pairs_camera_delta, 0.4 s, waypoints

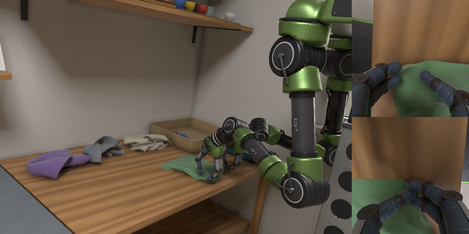R 226 218 1398, -28 89 37, 68 45 -58, 0, tips 0 -1 140, 12 6 144, -12 2 143. L 121 228 1267, -20 94 29, -77 -33 55, 29, tips 0 24 145, 12 -22 147, -12 -22 147. Base. Camera 533, 13 -96 -23

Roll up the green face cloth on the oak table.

R: thumb thumb_x=+0 thumb_y=+13 thumb_z=-8 index index_x=+0 index_y=-15 index_z=-7 middle middle_x=+0 middle_y=-12 middle_z=-6 | L: position x=-7 y=-30 z=-4 rotation rx=-2.0 ry=-7.8 rz=-6.0 grip=+1 thumb thumb_x=+0 thumb_y=+0 thumb_z=+0 index index_x=+0 index_y=+0 index_z=+0 middle middle_x=+0 middle_y=-1 middle_z=+0 | base forward=+0 left=+0 turn_left=+0.0
